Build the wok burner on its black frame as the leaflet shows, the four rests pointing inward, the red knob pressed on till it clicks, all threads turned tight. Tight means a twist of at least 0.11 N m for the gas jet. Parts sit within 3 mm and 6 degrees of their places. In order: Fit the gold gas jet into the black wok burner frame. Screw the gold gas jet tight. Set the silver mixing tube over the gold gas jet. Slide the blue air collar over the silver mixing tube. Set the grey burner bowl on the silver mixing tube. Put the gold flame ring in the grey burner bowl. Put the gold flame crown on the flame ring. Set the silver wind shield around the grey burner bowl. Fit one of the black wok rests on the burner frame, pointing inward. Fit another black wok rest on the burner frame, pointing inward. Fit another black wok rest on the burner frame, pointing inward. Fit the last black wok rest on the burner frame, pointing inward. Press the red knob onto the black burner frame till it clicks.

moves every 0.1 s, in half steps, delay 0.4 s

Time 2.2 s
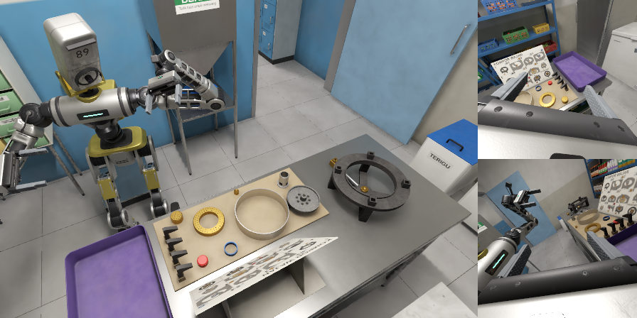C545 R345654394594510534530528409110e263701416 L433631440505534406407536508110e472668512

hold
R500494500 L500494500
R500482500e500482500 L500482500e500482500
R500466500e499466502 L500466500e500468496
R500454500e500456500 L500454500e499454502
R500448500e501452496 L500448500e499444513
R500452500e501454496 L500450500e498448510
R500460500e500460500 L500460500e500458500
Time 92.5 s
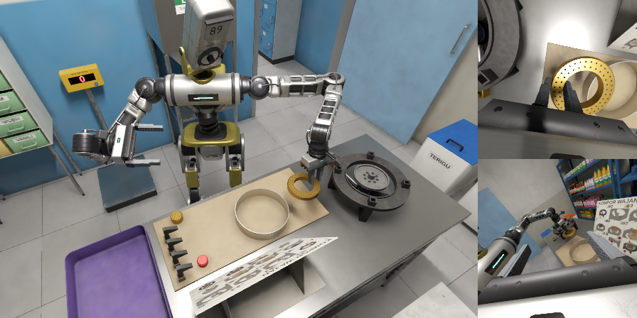C545 R440636399599510509506528404110e366682440 L577700417508599485412500453024e592633496

L600484534500474500500
L600484534498474499500
L599484533498476499500
L598486535498476499500
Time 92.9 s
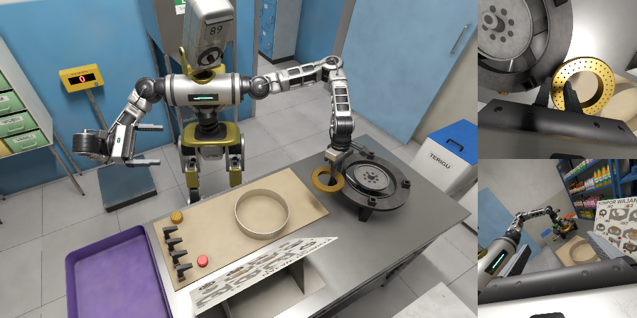C545 R440636399599510509506528404110e366682440 L600697425511599487423500436024e590625502

L592488533499476502500
L583490530500478500500
L559500518498484499500
L536510512498488499500
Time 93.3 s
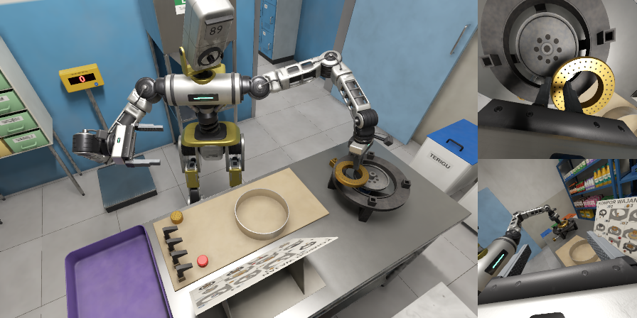C545 R440636399599510509506528404110e366682440 L622695432513599489436500423024e590623504

L517510506
L504506501
L498502499497498501500
hold
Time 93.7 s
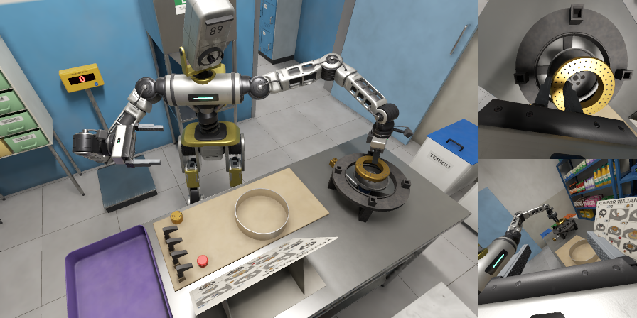C545 R440636399599510509506528404110e366682440 L638695438514599491449500414024e591626501

hold
L498494499
hold
hold
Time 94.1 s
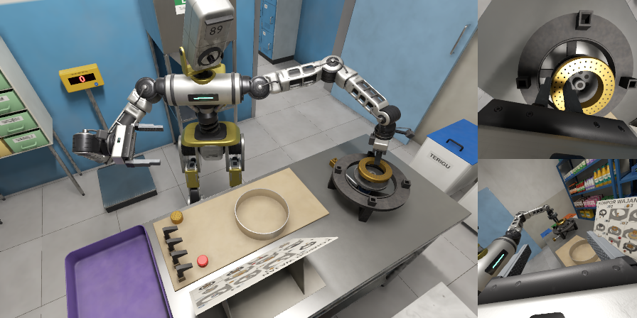C545 R440636399599510509506528404110e366682440 L640697438515599492451500413024e591627501

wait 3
L498496499
hold
hold
L498506495
L497518492
L496524494
L498524499
L497522501
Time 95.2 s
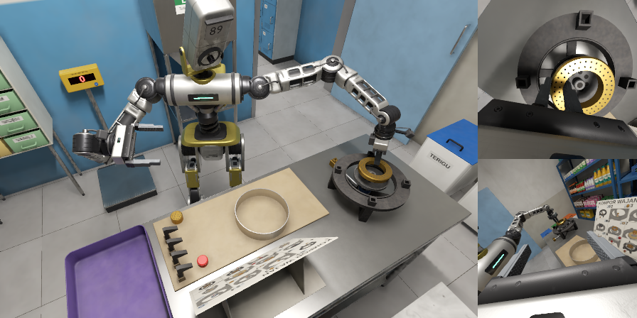C545 R440636399599510509506528404110e366682440 L640697438515599491451500413024e591627500

L500516500
L500510500
L498504499
hold
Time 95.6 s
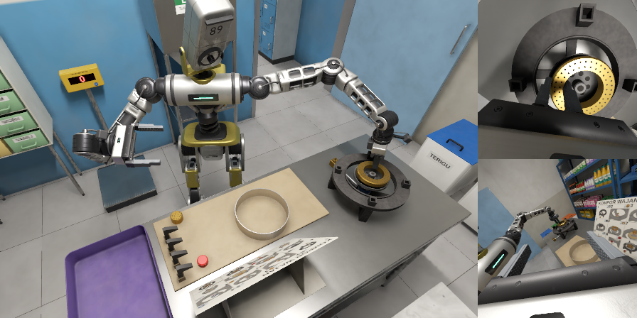C545 R440636399599510509506528404110e366682440 L639702437515599492451500413024e591629499

L498498499
hold
hold
hold
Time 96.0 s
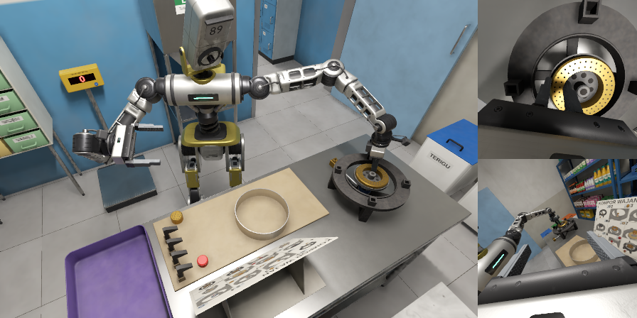C545 R440636399599510509506528404110e366682440 L639705437515599491451499413024e592630499

L498500499500502500512
L498496499
L498484499
L496470500501504498500
L474456496501512498500e495484519
L445450487500518500528
L419464482500522500500
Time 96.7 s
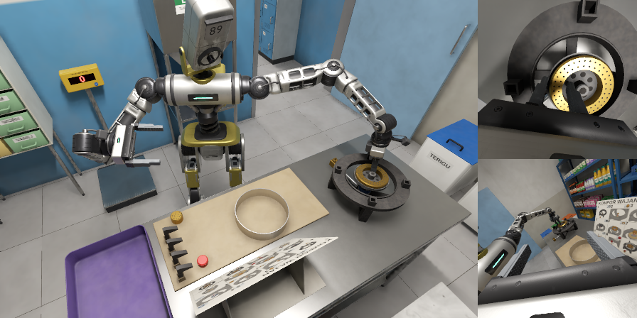C545 R440636399599510509506528404110e366682440 L639704437514599491451499413036e592629499

L401486479500526500500
L395502477499526502500
L395510477501526503500
L395514477501526503500
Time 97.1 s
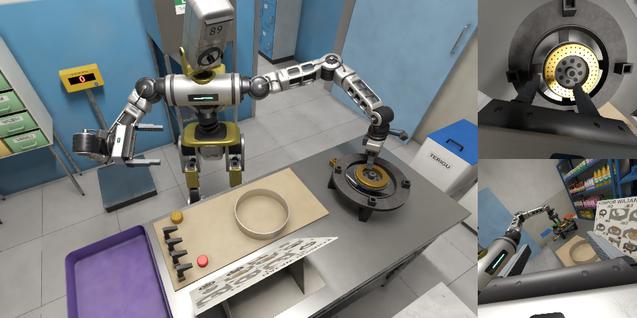C545 R440636399599510509506528404110e366682440 L628694435514598489440500420064e590624504

L395514477499526502500
L395514477500524500500
L395514477500524500500
L395514477499526502500
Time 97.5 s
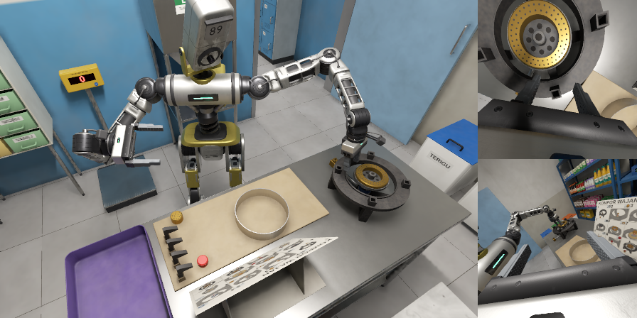C545 R440636399599510509506528404110e366682440 L605696430512598487425500434064e589621505

L395514477499526502500
L397514478500526500500
L397514478500526500500
L395514477499526502500
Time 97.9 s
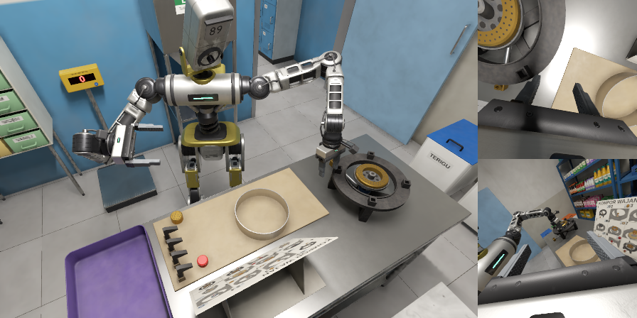C545 R440636399599510509506528404110e366682440 L584698425510598485415500447064e590623503

L395514477499524502500
L395514477500524500500e486608420
L395514477500526500500
L395512477500526500500
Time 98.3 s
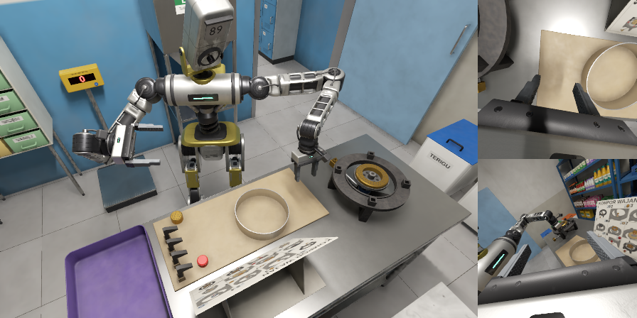C545 R440636399599510509506528404110e366682440 L561701420506598483406500466064e593636493

L397514478502526501500
L397514478502526501500
L395514479499524502500
L395514479499524502500e436526420
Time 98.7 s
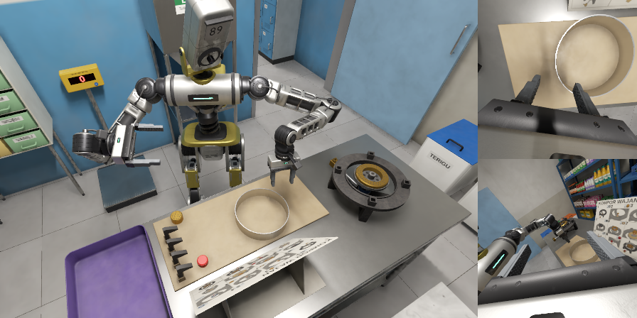C545 R440636399599510509506528404110e366682440 L535705415502598482401500487064e587664471

L395514477500526500500e436510422
L395514477500526500500e434500426
L395514479499526502500e429500432
L396512480499526502500
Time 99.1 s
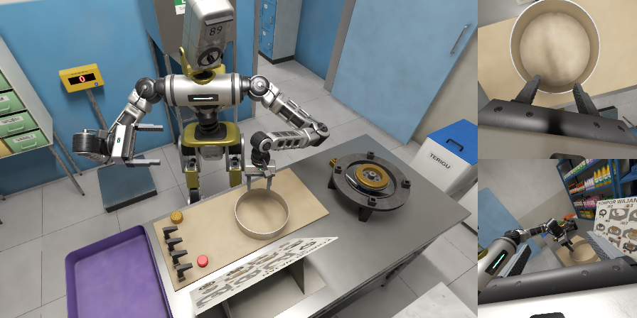C545 R440636399599510509506528404110e366682440 L511708410499599483400500506064e573675452

L396512480499526502500
L395512477499524502500
L395514477500524500500
L396514480500526500500
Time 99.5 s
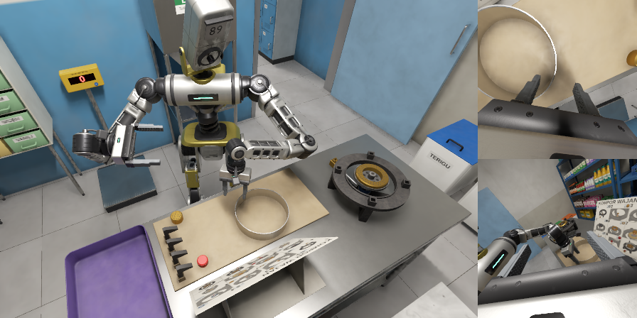C545 R440636399599510509506528404110e366682440 L488711405496599484403500526064e557676437

L396514480499526502500
L399512479499526502500
L403512480499524502500
L419510482499520502500
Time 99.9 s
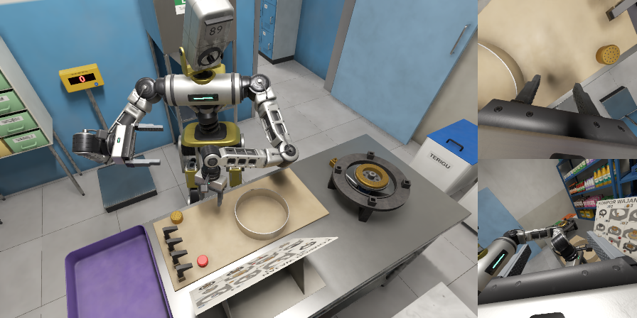C545 R440636399599510509506528404110e366682440 L465714400493599485410500544064e536676427

L437508486499516502500
L450506490499512502500
L460504491497508501500
L479502494
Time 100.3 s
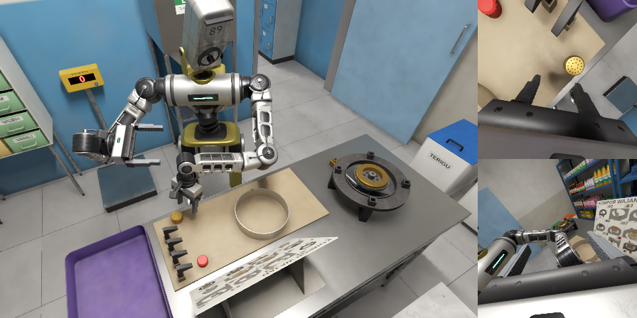C545 R439636399599510509506528404110e366682440 L444717396490599487420500560064e518674424

L494500498499502502500
L500500500
hold
hold
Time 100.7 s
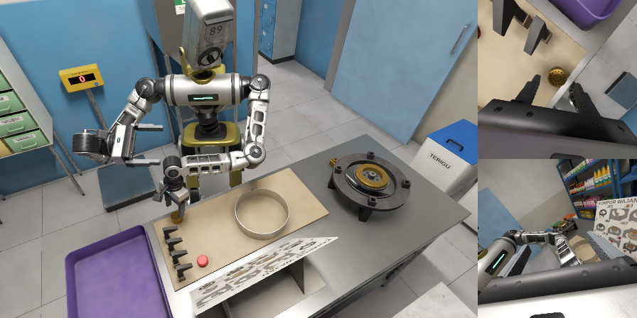C545 R439636399599510509506528404110e366682440 L435718394489599487424500565064e510672424

hold
hold
L502502501
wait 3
L502510501
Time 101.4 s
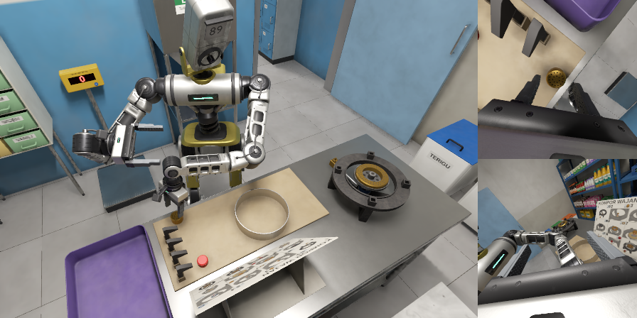C545 R440636399599510509506528404110e366682440 L435718394488598487424500565064e510673424

L502522501
L502534501
L502540501501498498500
L502536501
L500526500500500500500
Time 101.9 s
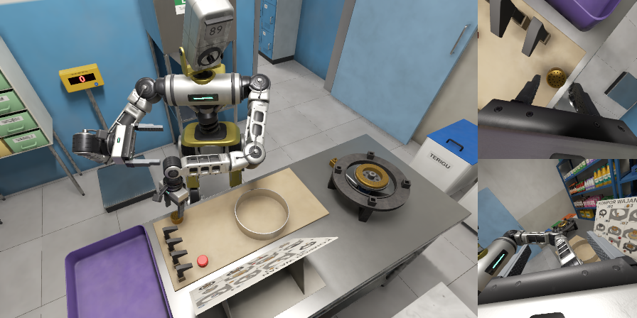C545 R440636399599510509506528404110e366682440 L436720394488598487424500565064e510674424

L500516500
L502508501
hold
hold
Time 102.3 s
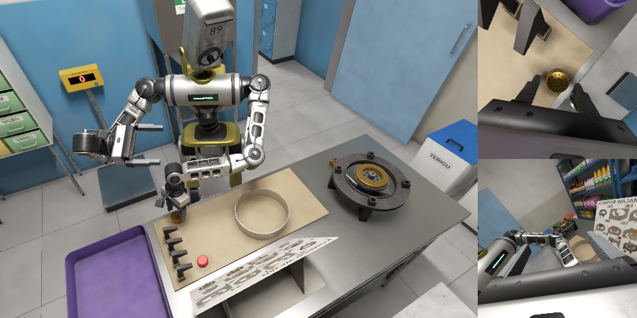C545 R440636399599510509506528404110e366682440 L436727394489599487424500565064e510676426

L500500500500500500460
L500500500500500500460
L500500500500500500460
L500500500500500500490
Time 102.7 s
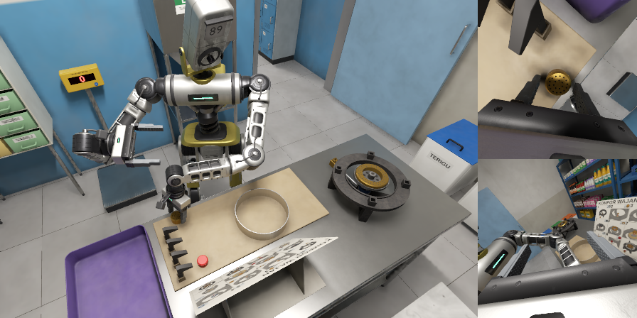C545 R440636399599510509506528404110e366682440 L436729394489599487424500565064e510677426

L500498500500500500490
L502486501500498500490
L508470501500494500500
L533456504500488500500
L561450508500480500500e557498496
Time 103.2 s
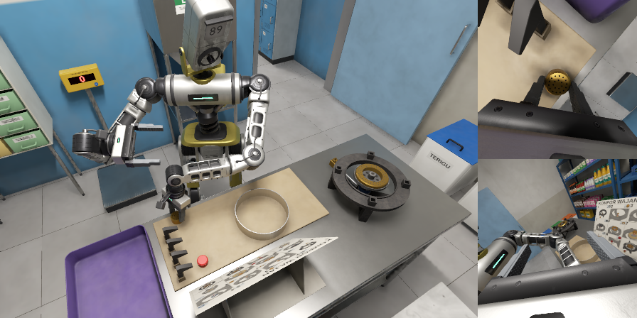C545 R440636399599510509506528404110e366682440 L436729394489599487424500565047e510677426

L585458513500476500500e578508504
L599472516500474500500
L605478517500474500500
L607482517502474501500
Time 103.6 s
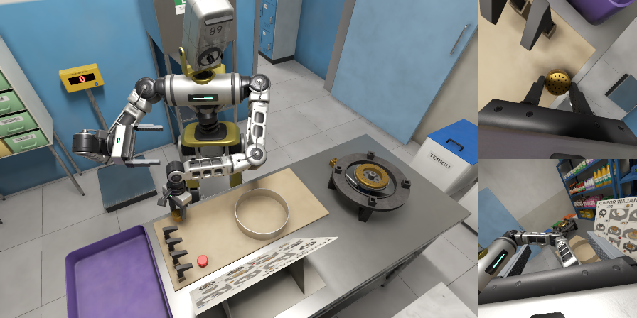C545 R439636399599510509506528404110e366682440 L439723395490599487421500561047e513675425

L605484517503474499500
L605484517501474498500
L606484519501472498500
L607484517500472500500
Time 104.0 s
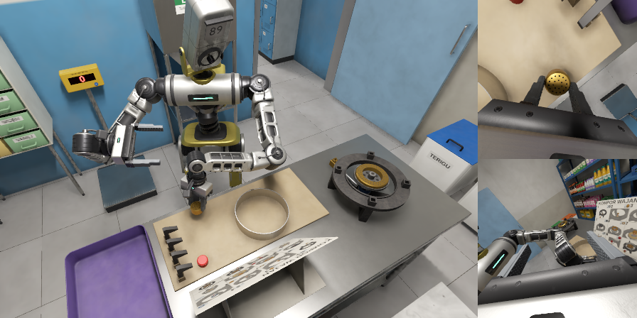C545 R440636399599510509506528404110e366682440 L463716399492598484410500543047e538677428

L605484517500474500500
L605484517501474498500
L604484518501474498500
L606484519502474501500
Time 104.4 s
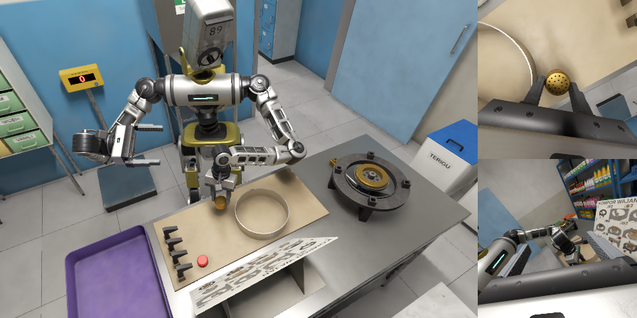C545 R440636399599510509506528404110e366682440 L486712402496598483403500523047e557676437

L607482517502474501500
L605484517500474500500
L603484516501474498500
L602482518501474498500
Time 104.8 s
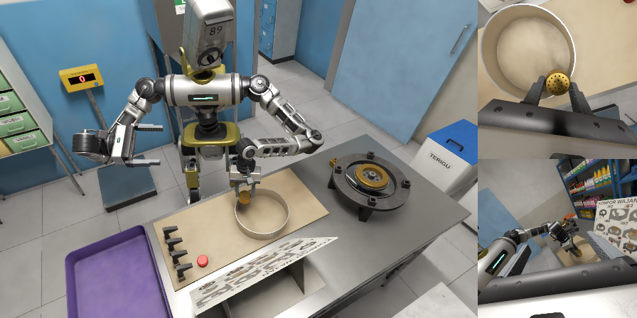C545 R439636399599510509506528404110e366682440 L507709406499598483400500506047e570672446

L604482518500474500500
L605482517500474500500
L605484517501474498500
L604484518501474498500
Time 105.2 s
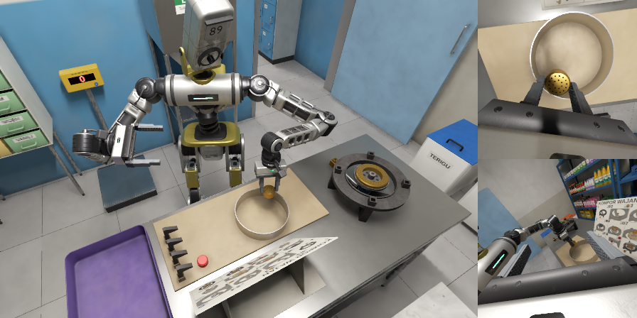C545 R440636399599510509506528404110e366682440 L533705410502599484401500483047e587660468

L604482518498474499500
L604482518498474499500
L605482517501474498500
L603484516501474498500
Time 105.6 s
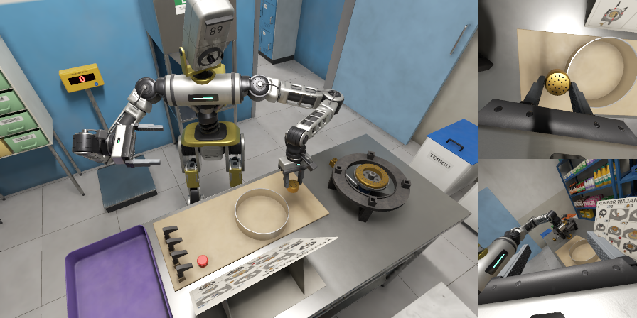C545 R440636399599510509506528404110e366682440 L556702414506599485407500464047e593647485

L602484518500474500500
L604482518500474500500
L604482518501474498500
L604482518501472498500
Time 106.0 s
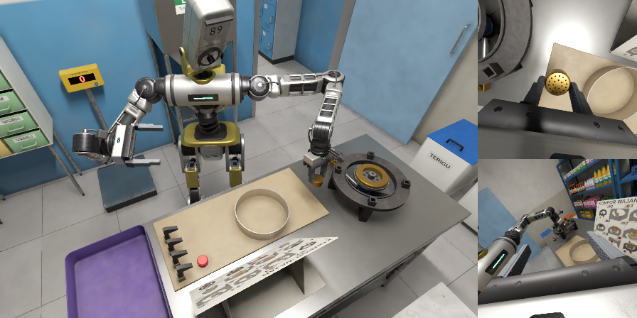C545 R440636399599510509506528404110e366682440 L580698418509599486416500445047e593635496

L604482518501472498500
L602482518501474498500e501508496
L596486517498476499500e504516489
L586490516498478499500
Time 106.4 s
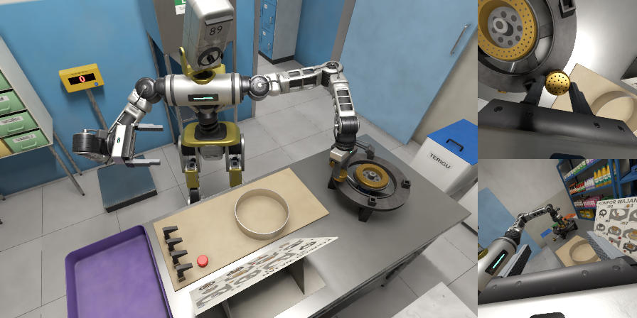C545 R440636399599510509506528404110e366682440 L603695422512599488429500430047e592631500

L564500512501484498500
L540510507501490498500
L519512501501494498500
L506508500500496500500
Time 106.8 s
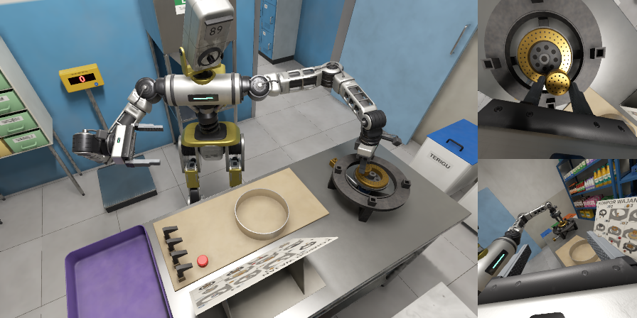C545 R440636399599510509506528404110e366682440 L625691426514599490444500417047e592634498

hold
hold
hold
hold
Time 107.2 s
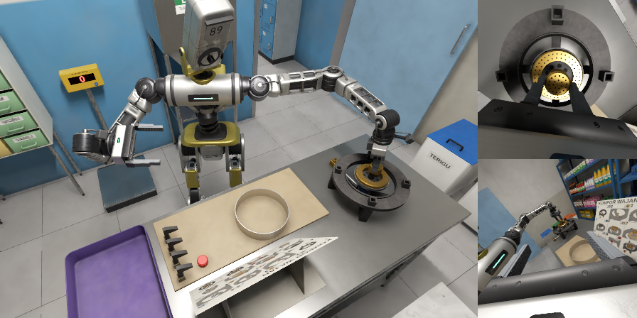C545 R440636399599510509506528404110e366682440 L633693427515599492451500413047e593636496

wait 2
L498510499
L496520500
L496522499
L498520499
L500524500
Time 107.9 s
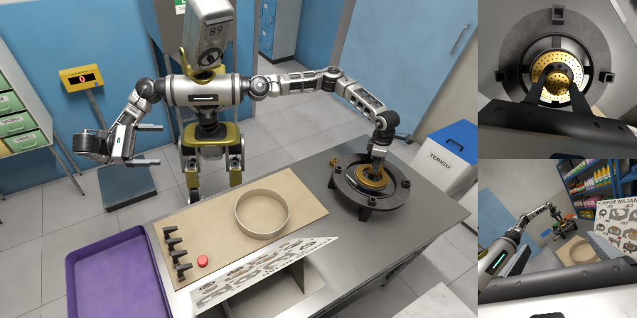C545 R440636399599510509506528404110e366682440 L633694427515599491451500413047e593636496

L500524500
L499518502
L499510502
hold
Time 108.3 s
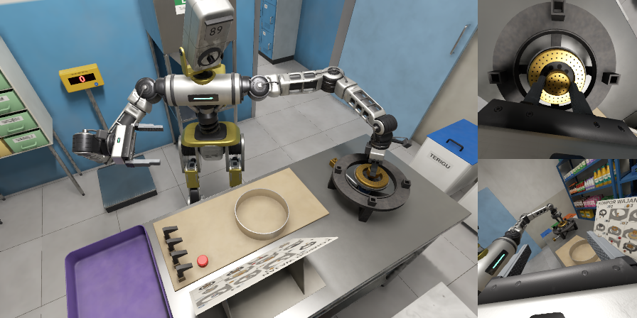C545 R440636399599510509506528404110e366682440 L633699427515599492451500413047e593636496

hold
hold
hold
hold
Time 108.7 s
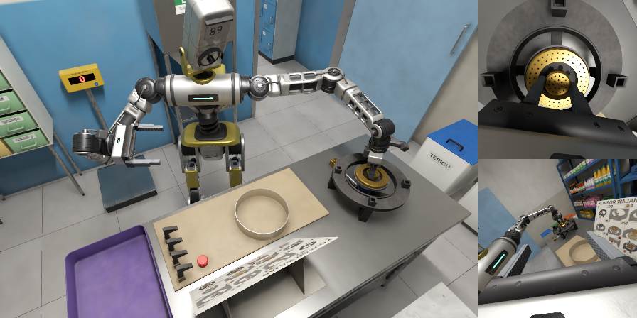C545 R439636399599510509506528404110e366682440 L633702427515598491451500413047e593636495

L500502500500500500513
L500498500
L498486499
L494472498500504500500
L468464490499512497500
L439466481497518497466
L415482476497522497500
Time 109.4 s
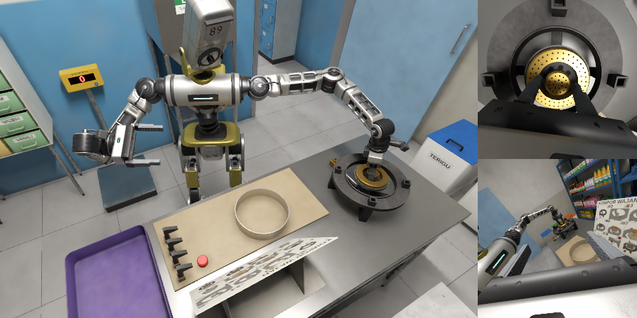C545 R440636399599510509506528404110e366682440 L633701427515599492451500413060e593636496

L405502474497524497500
L401514473497524497500
L401516473497524497500
L399516472497524497500
